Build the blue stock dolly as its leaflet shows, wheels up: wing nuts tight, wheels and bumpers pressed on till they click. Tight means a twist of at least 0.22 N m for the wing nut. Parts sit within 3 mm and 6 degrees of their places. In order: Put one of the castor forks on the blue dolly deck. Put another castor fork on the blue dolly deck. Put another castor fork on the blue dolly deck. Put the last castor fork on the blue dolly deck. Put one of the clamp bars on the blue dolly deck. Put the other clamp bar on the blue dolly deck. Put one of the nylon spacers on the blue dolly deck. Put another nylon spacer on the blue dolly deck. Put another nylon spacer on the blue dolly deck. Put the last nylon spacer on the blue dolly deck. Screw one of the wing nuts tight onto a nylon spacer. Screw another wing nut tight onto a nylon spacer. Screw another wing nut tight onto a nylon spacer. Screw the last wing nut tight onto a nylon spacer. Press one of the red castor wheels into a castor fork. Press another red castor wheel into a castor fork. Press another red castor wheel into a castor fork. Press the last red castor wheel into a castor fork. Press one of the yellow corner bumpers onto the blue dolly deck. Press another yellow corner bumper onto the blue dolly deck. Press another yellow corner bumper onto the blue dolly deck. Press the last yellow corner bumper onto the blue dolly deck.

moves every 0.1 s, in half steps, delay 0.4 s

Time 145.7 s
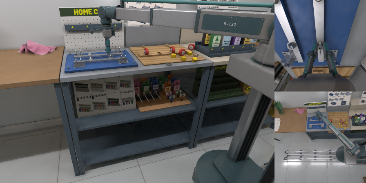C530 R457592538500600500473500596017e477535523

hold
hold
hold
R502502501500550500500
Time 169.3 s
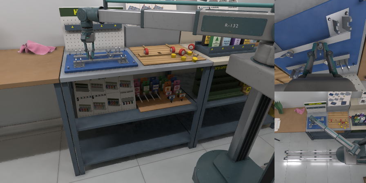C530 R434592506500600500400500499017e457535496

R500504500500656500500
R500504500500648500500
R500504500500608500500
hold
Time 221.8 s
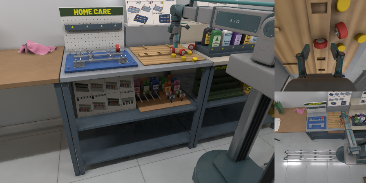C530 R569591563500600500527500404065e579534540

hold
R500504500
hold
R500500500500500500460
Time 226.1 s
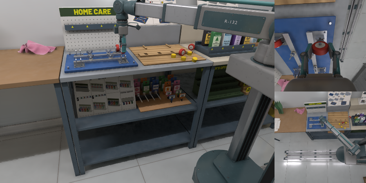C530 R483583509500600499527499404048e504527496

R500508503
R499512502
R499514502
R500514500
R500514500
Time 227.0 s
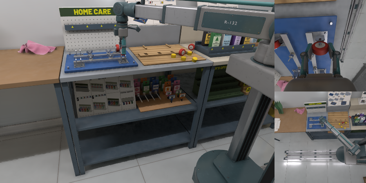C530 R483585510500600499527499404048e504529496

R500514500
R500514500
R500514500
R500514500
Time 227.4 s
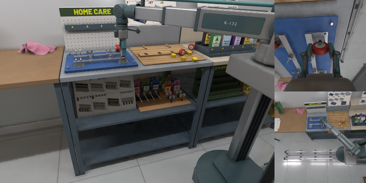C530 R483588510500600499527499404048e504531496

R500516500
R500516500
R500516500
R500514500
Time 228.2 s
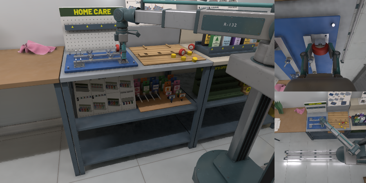C530 R483592510500600499527500404048e504535496

hold
hold
hold
R497500500
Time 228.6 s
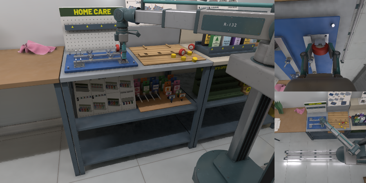C530 R483592510500600499527499404048e504535496

R497498500
hold
hold
hold
hold
R497500500500500500515
hold
hold
R500500500
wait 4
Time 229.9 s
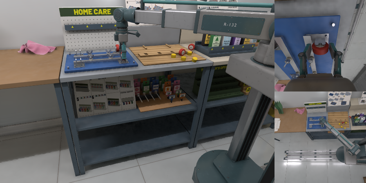C530 R483592510500600499527499404062e504535496

R503476500
R512452504500502500505
R546432519502510501500
R587430535500518500500
R623446551500526500497
R642468558500530500500
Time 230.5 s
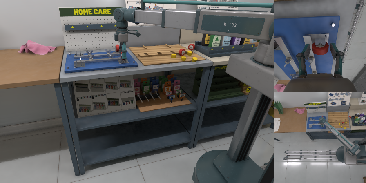C530 R483592510500600499527499404063e504535496

R651486560501530498500
R654496563501530498500
R656500564501532498500
R656500564500532500500
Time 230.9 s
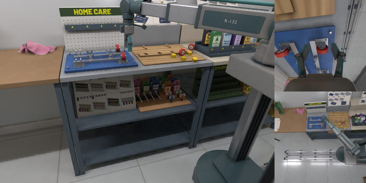C530 R494581514500600500519500402068e515525500

R656500564500532500500
R654500563501532498500
R654500563501532498500
R654500563501532498500
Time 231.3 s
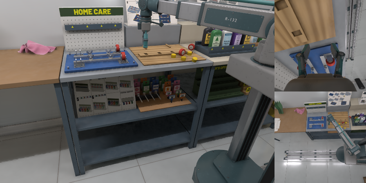C530 R520579525500600500501500400065e538524508

R656502564501530498500
R654504563501530498500
R644514557500528497500
R626524550500526497500
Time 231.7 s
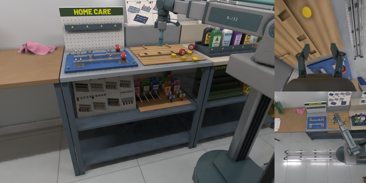C530 R545579536499600500482500402065e561524516

R588534536501518498500
R550540521501510498500
R521532509
R508522503
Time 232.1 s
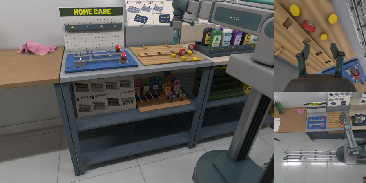C530 R571580546499600500465500406065e582525524

R502510501
R500504500500500500500
hold
hold
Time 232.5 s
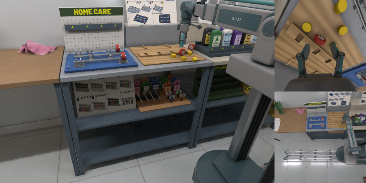C530 R582586551500600500458500409065e592530527

R500512500500522500500
R500522500500546500500
R501534498500572500500
R501538498500584500500
R501540498500566500500
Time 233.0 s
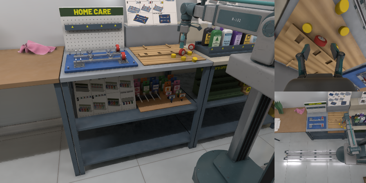C530 R583587551500600500458500409065e592531528

R500538500500538500500
R500528500
R500520500500504500460
R500510500500500500460
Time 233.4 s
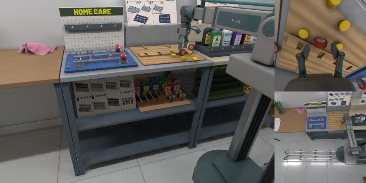C530 R583592551500600500430500428065e592534527

R500504500500500500460
R500500500500500500460
R500500500500500500490
R500500500500500500490
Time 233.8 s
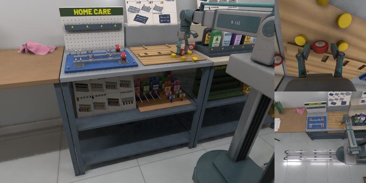C530 R583597551500600500419500441064e592539527

R500500500500500500490
hold
hold
hold
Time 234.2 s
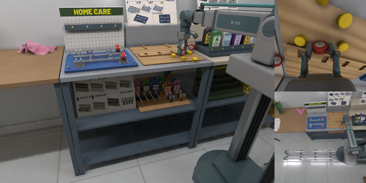C530 R583597551500600500419500441048e592539528

hold
R498472499500496500500
R494440498500492500500
R469404488500482500500
R435388477500476500500
R393406462500470500500
R361436450500466500500
R342470442500466500500
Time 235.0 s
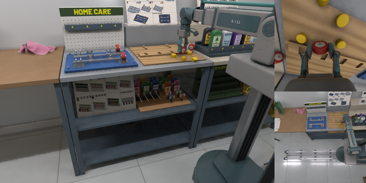C530 R582592551500600500421500439048e592536527

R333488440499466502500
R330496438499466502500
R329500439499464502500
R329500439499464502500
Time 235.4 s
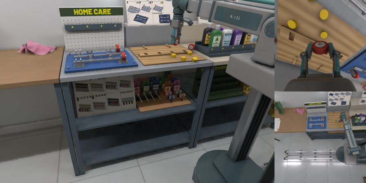C530 R565577544501600501433501426048e579523523

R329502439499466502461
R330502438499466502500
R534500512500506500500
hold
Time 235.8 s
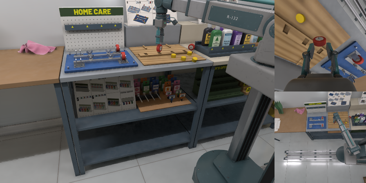C530 R537576534501600500449501414038e555522516

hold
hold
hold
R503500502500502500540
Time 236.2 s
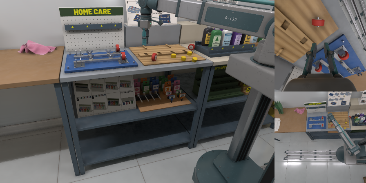C530 R522576529502600501458501409016e535522510

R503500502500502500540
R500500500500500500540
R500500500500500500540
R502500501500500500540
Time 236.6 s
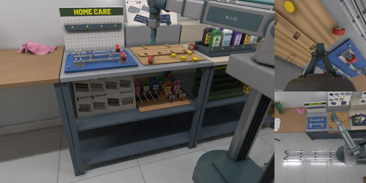C530 R530576532501600500453500412000e547521513

R500500500500500500540
R500500500500500500536
hold
hold
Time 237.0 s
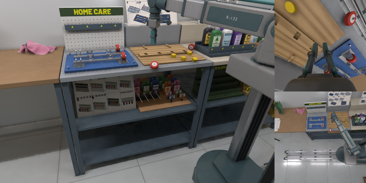C530 R530576532500600500453500412023e547521513

hold
hold
hold
hold
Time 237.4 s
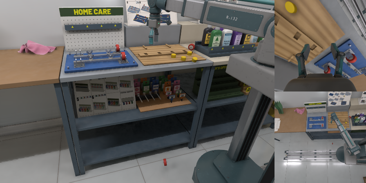C530 R530576532500600500453500412065e547521513

hold
hold
hold
hold
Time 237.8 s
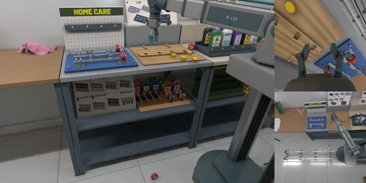C530 R530576532500600500453500412065e547521513

hold
hold
hold
hold
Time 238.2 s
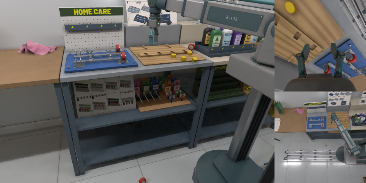C530 R530576532500600500453500412065e547521513

hold
hold
hold
hold
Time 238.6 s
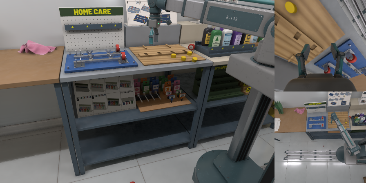C530 R530576532500600500453500412065e547521513

hold
hold
hold
hold
